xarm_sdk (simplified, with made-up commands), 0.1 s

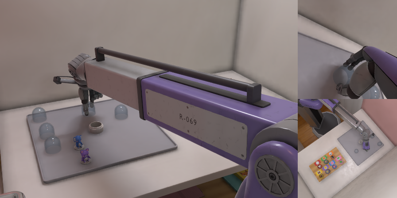R 784 -380 50, 0 0 -100, 49 -87 0, 43, tips 15 15 122, 24 73 123, 6 73 123, -8 30 73, -16 30 63. Base. Camera 60 447 605, 44 -78 -43, -87 -49 0
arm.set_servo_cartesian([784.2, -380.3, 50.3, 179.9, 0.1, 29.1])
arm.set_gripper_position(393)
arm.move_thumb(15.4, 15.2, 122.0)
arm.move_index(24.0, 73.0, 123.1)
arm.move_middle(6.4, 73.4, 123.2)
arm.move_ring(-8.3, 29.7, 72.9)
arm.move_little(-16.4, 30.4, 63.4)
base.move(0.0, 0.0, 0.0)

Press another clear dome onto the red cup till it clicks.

arm.set_servo_cartesian([761.2, -398.0, 86.9, 180.0, 0.2, 28.9])
arm.set_gripper_position(253)
arm.move_thumb(16.3, 28.5, 119.8)
arm.move_index(23.1, 65.7, 122.1)
arm.move_middle(6.3, 65.4, 120.9)
arm.move_ring(-8.3, 28.8, 68.9)
arm.move_little(-15.5, 29.8, 60.8)
base.move(0.1, 0.0, 0.0)
